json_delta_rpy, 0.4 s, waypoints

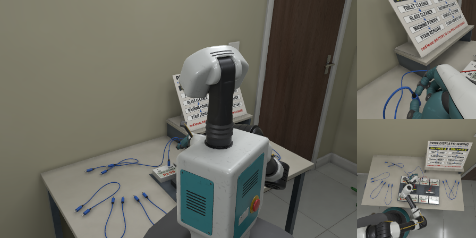R 465 -477 121, 74 6 -66, 16 -98 8, 1, tips 19 34 107, 19 57 108, 6 45 63, -10 43 56, -23 42 51. Base. Camera -350 638 899, 54 -73 -42, -80 -60 2

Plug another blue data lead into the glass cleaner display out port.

{"arm": {"position": {"x": 3.6, "y": 5.2, "z": -34.0}, "rotation": {"roll": 3.0, "pitch": -1.8, "yaw": 0.1}, "grip": 0.00, "thumb": {"thumb_x": 0.9, "thumb_y": 9.2, "thumb_z": -4.2}, "index": {"index_x": 1.3, "index_y": -8.1, "index_z": -4.9}, "ring": {"ring_x": -0.1, "ring_y": 0.1, "ring_z": 0.0}, "little": {"little_x": 1.1, "little_y": -0.6, "little_z": -0.3}}, "base": {"forward": 0.1, "left": 0.1, "turn_left": 0.0}}
